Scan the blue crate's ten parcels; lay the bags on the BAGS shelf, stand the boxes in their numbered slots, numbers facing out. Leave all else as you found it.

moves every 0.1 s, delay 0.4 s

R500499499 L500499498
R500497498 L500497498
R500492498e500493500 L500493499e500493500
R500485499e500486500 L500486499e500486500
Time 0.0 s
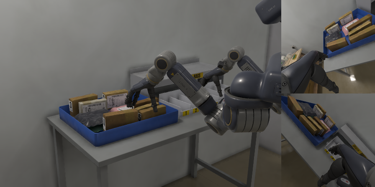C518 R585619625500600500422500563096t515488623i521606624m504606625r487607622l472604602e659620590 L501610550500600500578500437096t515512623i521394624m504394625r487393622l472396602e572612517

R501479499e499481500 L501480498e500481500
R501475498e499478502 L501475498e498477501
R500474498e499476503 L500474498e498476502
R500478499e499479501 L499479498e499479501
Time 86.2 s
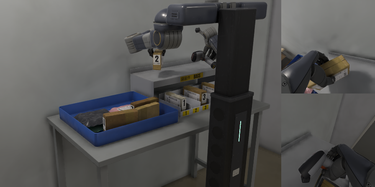C518 R604599748474590534573495568037t515517624i521569625m504570625r487569622l472567609e634612673 L525587724507594533598501479044t516486624i521426625m504427625r488426621l473428609e491560652

hold
hold
hold
hold
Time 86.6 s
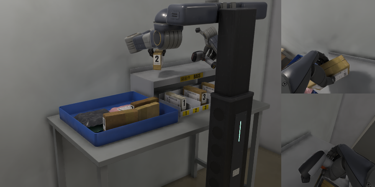C518 R604599748474590534573495568037t515517624i521569625m504570625r487569622l472567609e634612673 L525587724507594533598501478044t516486624i521426625m504427625r488426621l473428609e491560652

B500500501
B495496506
B487490515
B478483525
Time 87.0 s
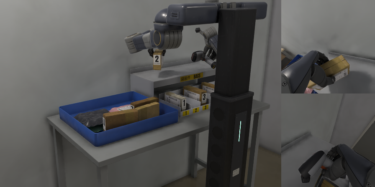C518 R604599748474590534573495568037t515517624i521569625m504570625r487569622l472567609e634612673 L525587724507594533598501478044t516486624i521426625m504427625r488426621l473428609e491560652

Lt499482497r500502500l499500500 B471476534
B464470543
B458465550
R501500500 B454461555
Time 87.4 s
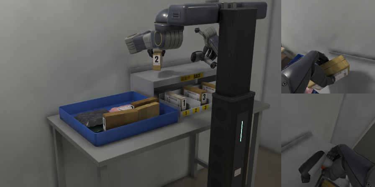C518 R603599748473590533571495570037t515517624i521569625m504570625r487569622l472567609e636612673 L524588722506594533598500481044t516486624i521426625m504427625r488426621l473428609e493560649

Ll501502500 B452459558
L500499500 B451458559
B451458558
B454460556
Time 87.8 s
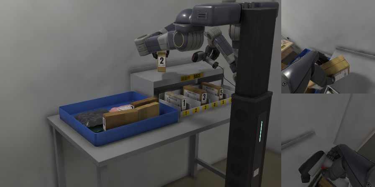C518 R604598744469590530562495578037t515517624i521569625m504570625r487569622l472567609e645612675 L530587709502594534600501493044t515486624i521426625m504427625r488427622l472427609e507560633

B458464552
B462468546
B468474538
B476480529
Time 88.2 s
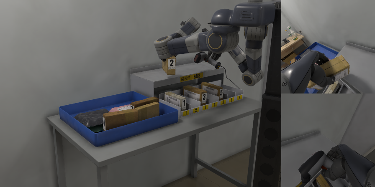C518 R606599740464590524547495588037t515517624i521569625m504570625r487569622l472567609e659612679 L539587692496594534599501511044t515486624i521426625m504427625r488427622l473428609e531560613

B484487519
hold
hold
hold
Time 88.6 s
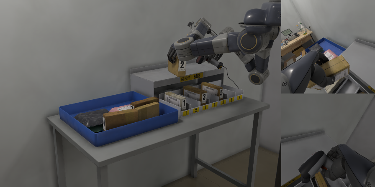C518 R608599738461590518534495594037t515517624i521569625m504570625r487569622l472567609e669612685 L549587681491594533597501525044t515486624i521426625m504427625r488427622l473428609e551560601

hold
hold
hold
hold
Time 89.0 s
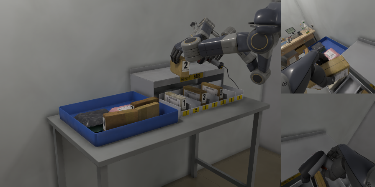C518 R609599737460590517531495595037t515517624i521569625m504570625r487569622l472567609e671612686 L551587678490594532596501528044t515486624i521426625m504427625r488427622l473428609e556560598

hold
hold
hold
hold
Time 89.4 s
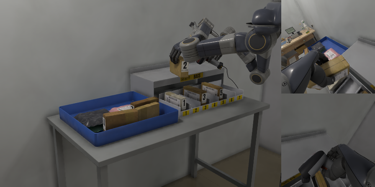C518 R608599737460590517531495595037t515517624i521569625m504570625r487569622l472567609e671612686 L550587678490594532596500528044t515486624i521426625m504427625r488427622l473428609e556560599

R503498502 L506507502500497500500
R506498507 L511518507500494500500t501482497r500502499l500501500
R509499513 L515532513500490500500
R511499519 L518542516500487500500
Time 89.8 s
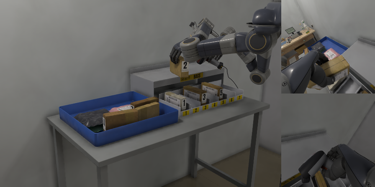C518 R608599737460590517531495595037t515517624i521569625m504570625r487569622l472567609e671612686 L550587678490594532596501528044t515486624i521426625m504427625r488427622l473428609e556560598

R512499524 L519548517500486500500e530517526
R515499528 L518550515501487500500e530515524
R516498529 L515550511501490500500e528515519
R516498528 L512549508500492500500
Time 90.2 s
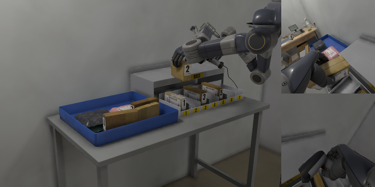C518 R610599740460590517531495595037t515517624i521569625m504570625r487569622l472567609e672612686 L554595682487594531593500537044t515486624i521426625m504427625r488427621l472428609e561563604

R515498528 L507547504
R515498528e508492510 L504544501500498500500
R514498525e508492510 L501536499
R512498521e506494508 L501526499
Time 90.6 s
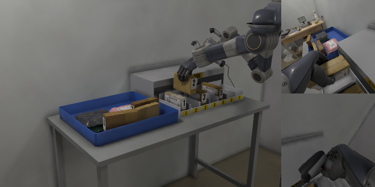C518 R616599753460590517530496595037t515517624i521569625m504570625r487569622l472567609e675610689 L561618689482594528584500554044t515486624i521426625m504427625r488427621l472428609e574571614

R508498514 L501515498
R505498508 L501506498
R503498503
hold
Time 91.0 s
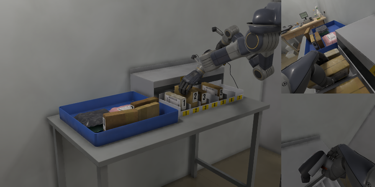C518 R622599765461590517530496595037t515517624i521569625m504570625r487569622l472567609e678607693 L563636691480594527582501558044t515486624i521426625m504427625r488427621l472428609e583577617

L500499498
hold
hold
Lt499482497r500501500l501501500
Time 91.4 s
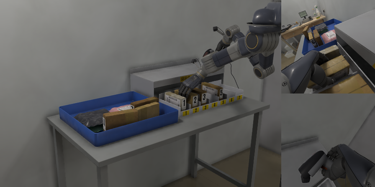C518 R625599771460590517530496595037t515517624i521569625m504570625r487569622l472567609e679606694 L563642691480594527582501557044t516486624i521426625m504427625r488427621l473428609e585579617

hold
R500498497
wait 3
L501500498t499484498i501508499
Lt499493499i500504499m500502499r500501500l500501500
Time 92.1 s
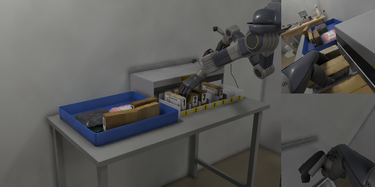C518 R625599771460590517531495595037t515517624i521569625m504570625r487569622l472567609e679606694 L563642691480594527582501558044t515486624i521426625m504427625r488427621l473428609e585579617

Lt500501500i500499500m500499500r500499500l500499500
Lt500501500i499498500m500498500r500498500l500498500
Lt500502500i500497500m500497500r500496500l500496500
Lt500503500i500496500m500496500r500495500l500495500
Lt500508500i500490500m500489500r500489500l500486500
Lt500506500l500489500
Lt499502500r500493500l500493500
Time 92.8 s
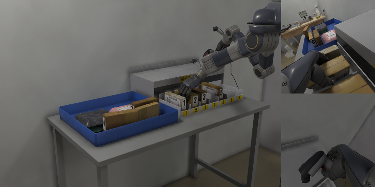C518 R625599771460590517531495595037t515517624i521569625m504570625r487569622l472567609e679606694 L563643691480594527582501558048t516488624i521425625m504426625r488426621l473428609e585579617

Lt499499500l500498500
Lt499498500l500498500
hold
hold
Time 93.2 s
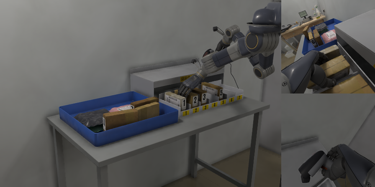C518 R624599771460590517531495595037t515517624i521569625m504570625r487569622l472567609e679606694 L563643690480594527582501558064t516494625i521415625m504415625r488415621l473414609e585579617

L500488498
L499476498501501500500t500496500i500505500m500504500r500504500l500504500
L495466495501504500500m500505500r500505500
L489461491500508500500t500496500i500505500m500505500r500505500l499504500e471489485
L481467485500517500500t500499500i500501500m500501500r500503500l499503500e461492472
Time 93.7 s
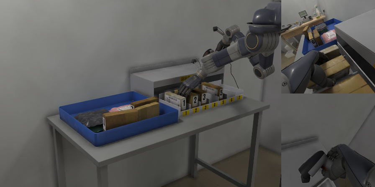C518 R624599771460590517531495595037t515517624i521569625m504570625r487569622l472567609e679606694 L563642690480594527582501558063t515492625i521414625m504414625r488414621l473412609e585579617

L474477480500525500500t500495500i500503500m500501500l500502500e456498457
L470484476500529500500t500498500i500501500m500501500e457500446
L468486475500531500500t500495500i500503500m500502500e461498441
L468488475500532500500t500501500i501500500m500501500e468496438
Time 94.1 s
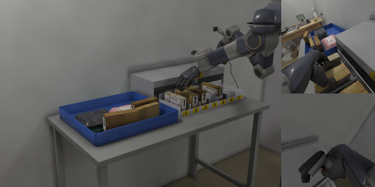C518 R625599771460590517531495595037t515517624i521569625m504570625r487569622l472567609e679606694 L560627688483594530587500549054t515488625i521420625m504419625r488418621l472417609e576576613

L467489475501532500500t500501500e476495438
L466492475501531500500i500499500e482492440
L465495474500530499500
L462498472500528499500
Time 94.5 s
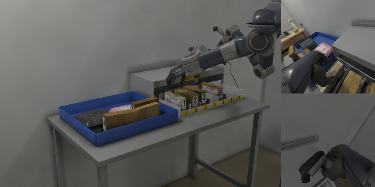C518 R624599770460590517530495595037t515517624i521569625m504570625r487569622l472567609e679606694 L547621679498594534600500507049t515484625i521422625m504420625r488419621l473418609e558575590

L459500470501525500500
L457504468501521501500
L456507468500519501500
L456511468500519500500
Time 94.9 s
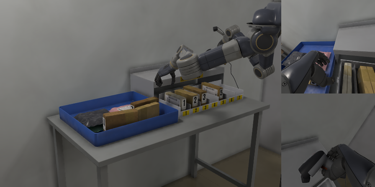C518 R624599771460590517531495595037t515517624i521569625m504570625r487569622l472567609e679606694 L532618668514594531592499461050t515486625i521421625m504420625r488419621l473418609e549572564

L457513468500518500500
L466511474501515500500
L477508481500511500500
L488504490500507501500
